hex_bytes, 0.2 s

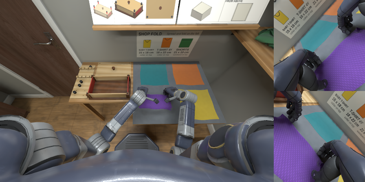R 233 691 342, 0 100 0, -27 0 96, 47, tips 15 16 124, 21 78 125, 4 79 125, -13 79 122, -27 81 109. L 55 685 343, 1 100 3, -28 4 -96, 48, tips 15 -15 125, 21 -78 125, 4 -79 125, -13 -79 122, -28 -81 109. Base. Head 0 60. Camera 724, 0 87 50, 100 0 0

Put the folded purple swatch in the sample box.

81A7F684D7EC7F18158158008008008008008008008008008008008008008008007F57CC8667B28158157EF800800800800800800800800800800800800800800800800800800800800
